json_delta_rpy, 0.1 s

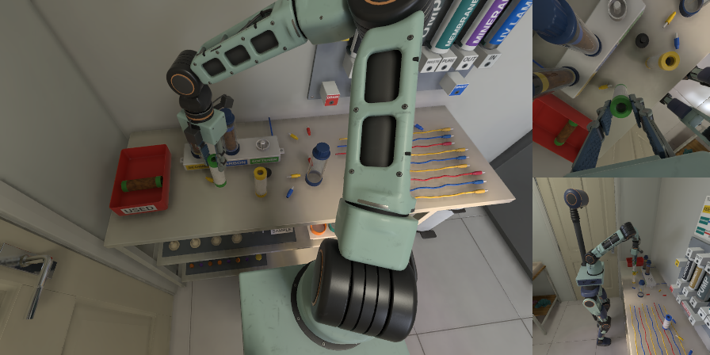R 432 219 170, -1 0 -100, -57 -82 0, 37. Base. Head -8 57. Camera -10 126 741, 54 -7 -84, -13 -99 0

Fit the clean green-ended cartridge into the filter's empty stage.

{"arm": {"position": {"x": 13.9, "y": -15.5, "z": 5.9}, "rotation": {"roll": 0.1, "pitch": 0.2, "yaw": 3.3}, "grip": 0.01}}
